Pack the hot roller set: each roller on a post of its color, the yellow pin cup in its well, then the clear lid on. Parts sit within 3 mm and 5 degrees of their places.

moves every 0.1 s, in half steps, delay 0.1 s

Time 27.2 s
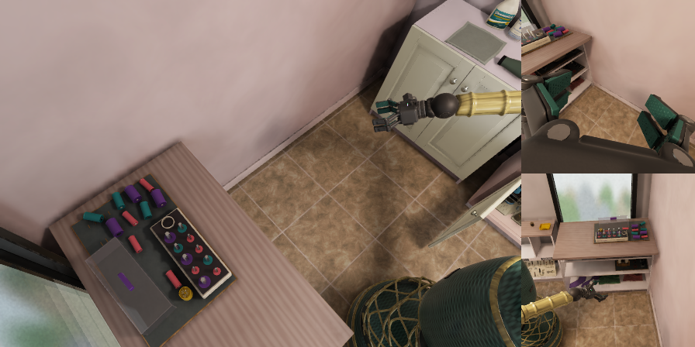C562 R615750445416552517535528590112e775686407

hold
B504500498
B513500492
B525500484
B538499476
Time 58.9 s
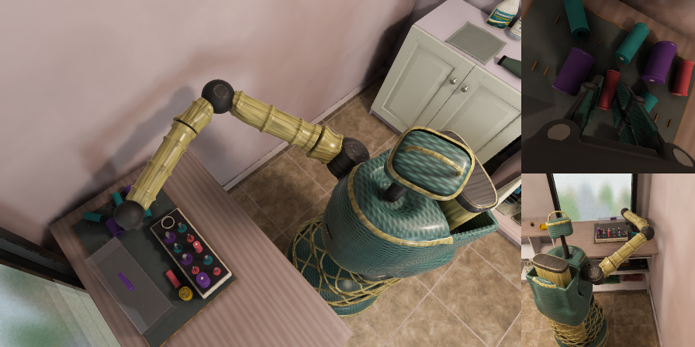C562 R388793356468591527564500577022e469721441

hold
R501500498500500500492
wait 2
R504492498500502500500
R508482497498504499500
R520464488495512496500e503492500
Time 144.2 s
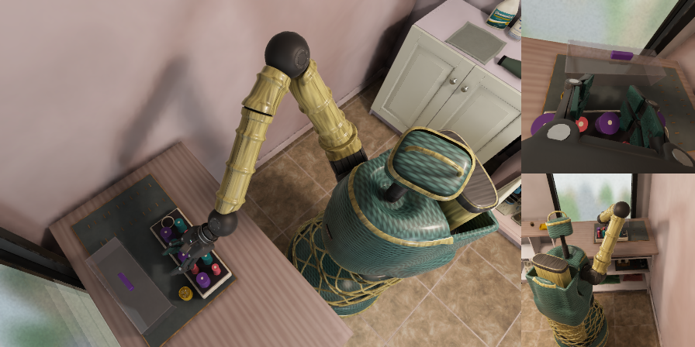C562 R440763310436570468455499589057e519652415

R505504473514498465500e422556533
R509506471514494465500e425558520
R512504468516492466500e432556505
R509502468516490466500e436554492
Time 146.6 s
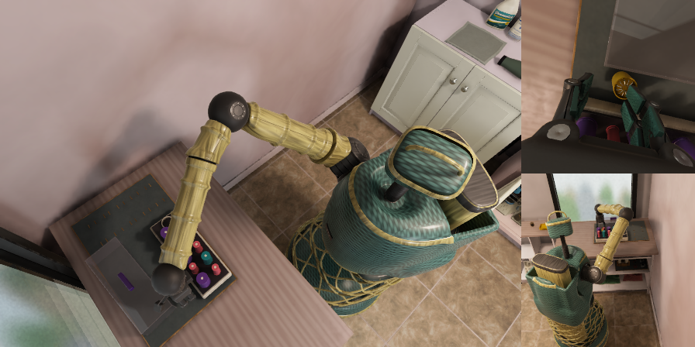C562 R443786293497600501435497576059e481687398

R505538497
hold
hold
hold
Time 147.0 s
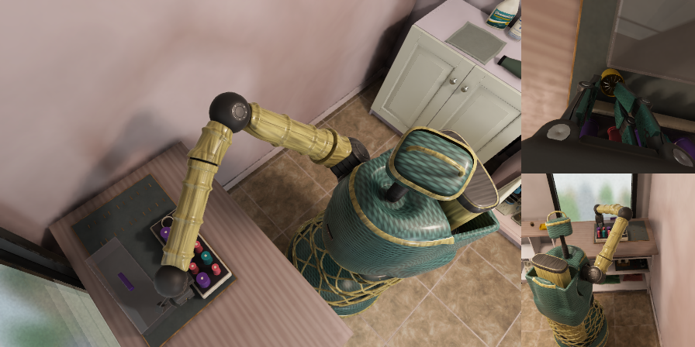C562 R444787291497600500435497576035e481687398

hold
hold
R500528503502500494492
R500518503
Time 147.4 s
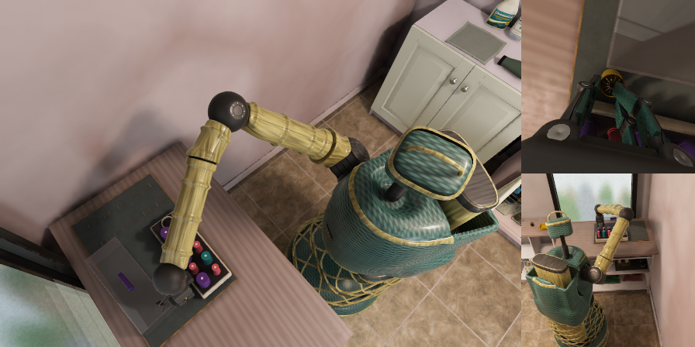C562 R444787292498600499435500576032e480689399

R500504503503500497500
R500490503501500498521
R496480499501500498500
R492478494
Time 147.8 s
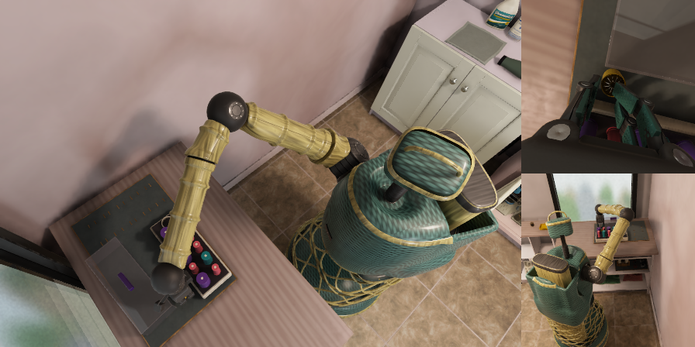C562 R443785292500600499435500576055e480689399

R488484490503500497500
R485492490
R488498492500500497500
R493500496
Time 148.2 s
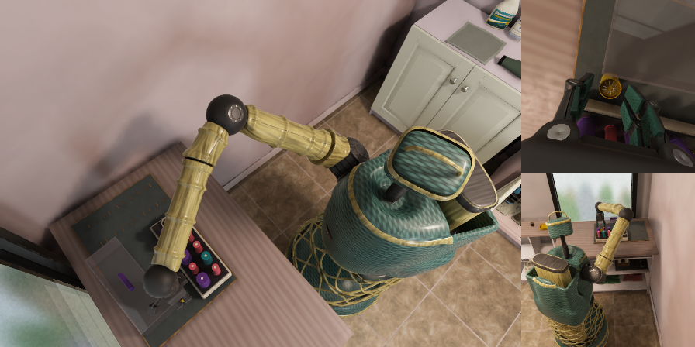C562 R440783290502600500435501576057e479690397

R497500497
hold
hold
hold
hold
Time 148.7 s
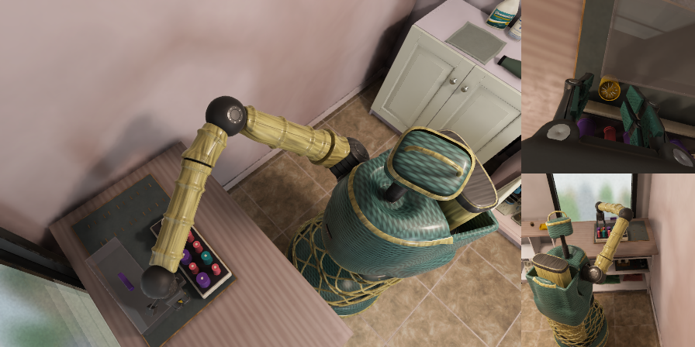C562 R440783290502600500435501576057e479690397

hold
R499508502500500503500
R497516503
R499526502500500503500
R500532500
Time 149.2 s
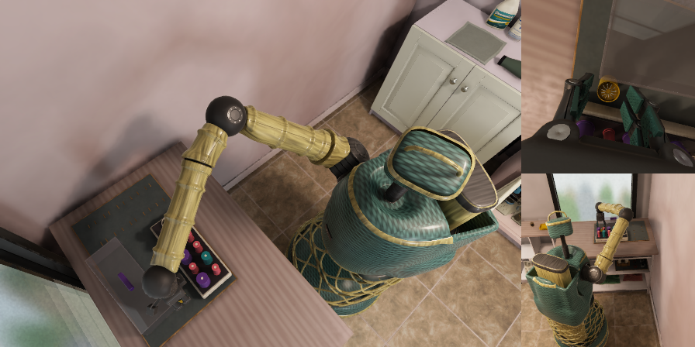C562 R439785290500600500435500576057e479691396

R503528500
R503520500
R500510500
hold
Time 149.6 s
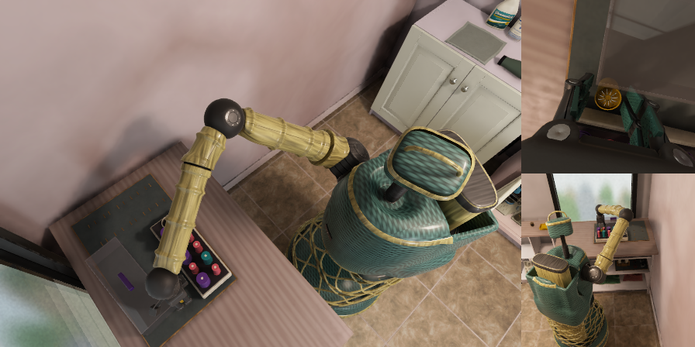C562 R440791290500600500435500576057e478693396

hold
R500498500500500500475
R500500500e504494495
hold
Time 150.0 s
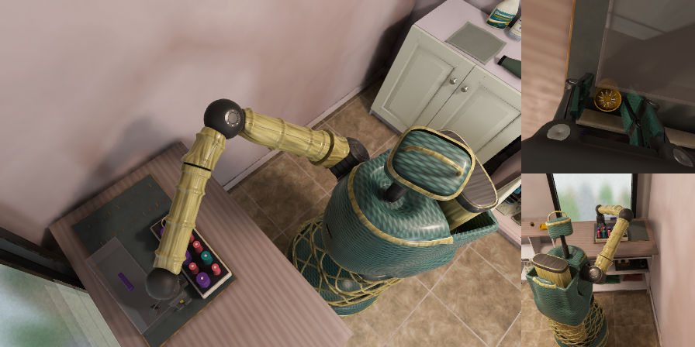C562 R439791290500600500435500576036e478692396

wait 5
R500502500
hold
hold
R500494500
R500484500
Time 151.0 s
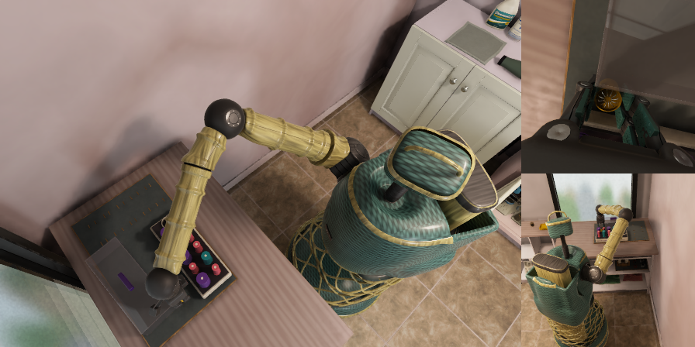C562 R439791290500600500435500576036e478692395

R502466501
R502454501
R499444507500498500500
R497436516500494500500
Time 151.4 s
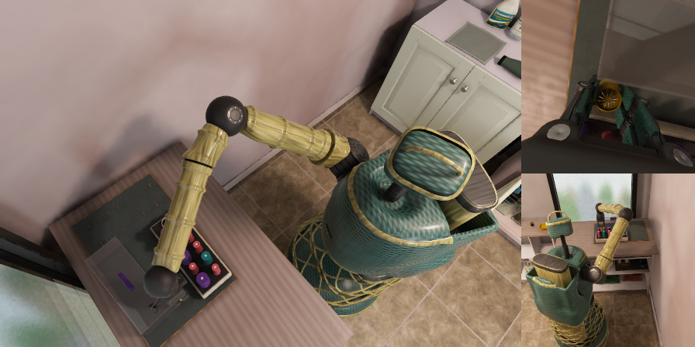C562 R439783290500600500434500575036e480688398

R492430540500486500500
R486432562500478500500
R481438578501472498500
R478444587501468498500
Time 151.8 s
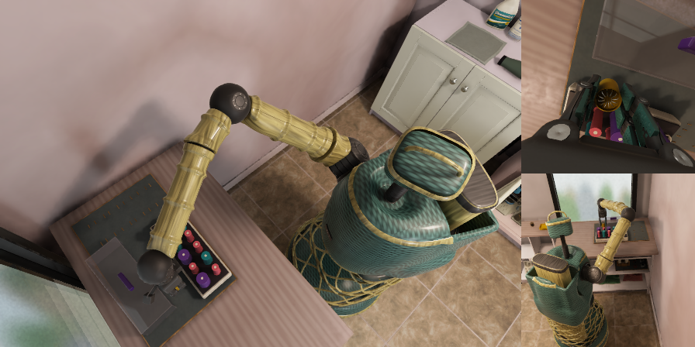C562 R437769301500600500425500566036e483685411

R479454590501466498500
R479464590502466501500
R479478590502466501500
R479492590501468498500
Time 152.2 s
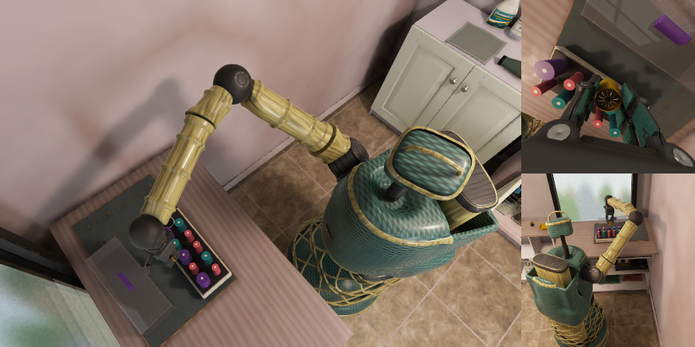C562 R432760320499600500411499545036e484687430

R477500588501468498500
R478502587501468498500
R480498585502468501500
R482500579502470501500
